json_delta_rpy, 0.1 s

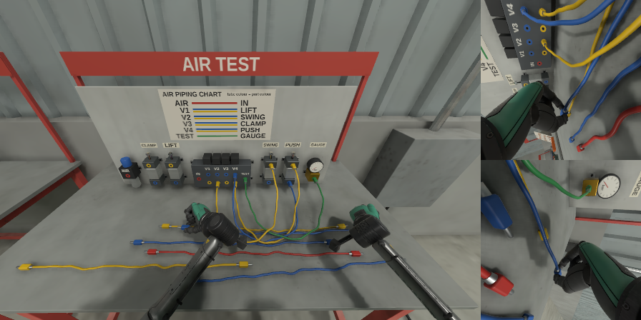R 454 -456 895, 0 -77 -64, 100 0 -1, 1, tips 15 35 124, 16 58 125, 6 44 69, -10 40 60, -21 39 55. L 456 179 900, -1 76 -65, -100 -1 0, 1, tips 14 -35 124, 16 -58 126, 6 -44 70, -10 -40 62, -21 -39 56. Base. Head 0 30. Camera 116 0 1395, 84 0 -54, 0 -100 0

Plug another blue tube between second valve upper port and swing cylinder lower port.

{"right": {"position": {"x": -9.6, "y": 1.8, "z": 15.2}, "rotation": {"roll": 1.6, "pitch": 2.1, "yaw": 2.4}, "grip": 0.00, "middle": {"middle_x": 0.0, "middle_y": 0.0, "middle_z": -0.9}, "little": {"little_x": -0.2, "little_y": 0.6, "little_z": -1.3}}, "left": {"position": {"x": -9.8, "y": -2.1, "z": 19.0}, "rotation": {"roll": 0.7, "pitch": -0.1, "yaw": -1.6}, "middle": {"middle_x": 0.0, "middle_y": 0.0, "middle_z": -1.8}, "ring": {"ring_x": 0.1, "ring_y": 0.1, "ring_z": -1.7}}}
